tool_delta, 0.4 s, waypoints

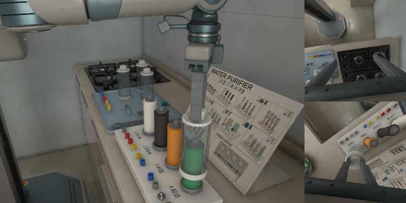R 106 253 511, 0 100 0, 34 0 94, 35. L -471 80 1528, 0 100 0, -38 0 93, 128. Base. Camera 532, 0 40 91, 100 1 0

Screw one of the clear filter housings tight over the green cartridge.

R500500541500500500490 L500500500500500500500 B500500500
